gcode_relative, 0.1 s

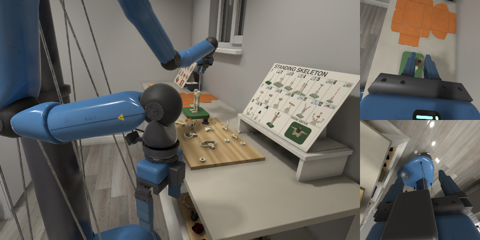R 306 -235 138, -1 0 -100, -38 -92 0, 94. L 350 793 293, -24 63 -74, 93 36 0, 25. Base. Camera 381 -577 466, -11 93 -35, 99 12 2

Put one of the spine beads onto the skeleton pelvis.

T2 G91 G1 X-0.3 Y0.1 Z-8.2 A0.0 B0.0 C0.0 S0.0
